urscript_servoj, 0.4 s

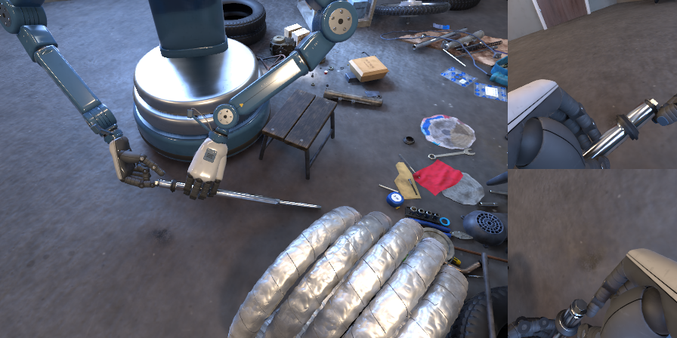R joints -14 40 -37 96 28 -15 121, 467 -171 161, 33 89 -30, 49 -44 -76, 1, tips 22 50 175, 22 85 177, 9 61 95, -14 58 84, -30 56 76. L joints 31 29 -90 90 -11 -32 95, 510 -57 137, -5 -37 -93, -95 31 -7, 23, tips 24 -47 176, 29 -92 179, 7 -89 178, -18 -85 172, -40 -87 155. Torso joints 24. Camera 1190 78 1002, -64 8 -77, 15 99 -3
servoj([-0.2384, 0.7062, -0.6530, 1.6819, 0.4834, -0.2583, 2.1198]) # right
rq_move(252) # right
set_thumb([0.022, 0.050, 0.175]) # right
set_index([0.022, 0.085, 0.177]) # right
set_middle([0.009, 0.061, 0.095]) # right
set_ring([-0.014, 0.058, 0.084]) # right
set_little([-0.030, 0.056, 0.076]) # right
servoj([0.5412, 0.5120, -1.5764, 1.5752, -0.1925, -0.5617, 1.6509]) # left
rq_move(213) # left
set_thumb([0.024, -0.047, 0.176]) # left
set_index([0.029, -0.092, 0.179]) # left
set_middle([0.007, -0.089, 0.178]) # left
set_ring([-0.018, -0.085, 0.172]) # left
set_little([-0.040, -0.087, 0.155]) # left
set_torso([0.024])

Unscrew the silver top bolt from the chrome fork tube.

servoj([-0.3458, 0.5375, -0.4873, 1.5291, 0.1569, 0.1456, 1.8623]) # right
rq_move(237) # right
set_thumb([0.021, 0.046, 0.176]) # right
set_index([0.021, 0.090, 0.179]) # right
set_middle([0.009, 0.062, 0.105]) # right
set_ring([-0.014, 0.057, 0.094]) # right
set_little([-0.030, 0.056, 0.085]) # right
servoj([0.5394, 0.5127, -1.5810, 1.5775, -0.1898, -0.5610, 1.6490]) # left
rq_move(240) # left
set_thumb([0.021, -0.069, 0.168]) # left
set_index([0.029, -0.074, 0.173]) # left
set_middle([0.007, -0.078, 0.173]) # left
set_ring([-0.017, -0.082, 0.171]) # left
set_little([-0.039, -0.086, 0.155]) # left
